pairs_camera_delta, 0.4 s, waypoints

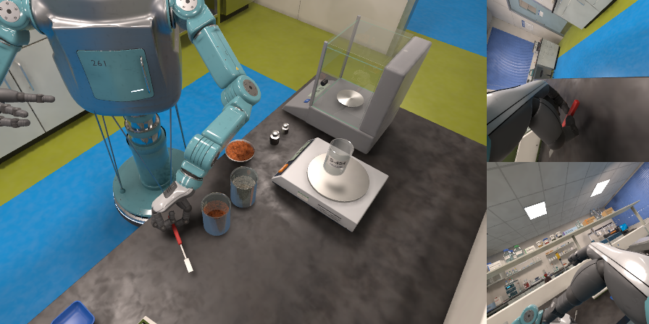R -435 -115 697, 99 8 11, 6 47 -88, 96, tips 15 -12 123, 21 106 124, 4 106 125. L -177 173 843, 10 90 43, 92 -25 31, 1, tips 18 -34 106, 19 -55 108, 6 -44 65. Camera 780, 4 -64 -76

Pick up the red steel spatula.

R: position x=+1 y=-15 z=-15 | L: position x=+1 y=-14 z=-16 grip=-1 thumb thumb_x=+0 thumb_y=-2 thumb_z=-1 index index_x=+0 index_y=+4 index_z=-2 middle middle_x=+0 middle_y=+0 middle_z=+0
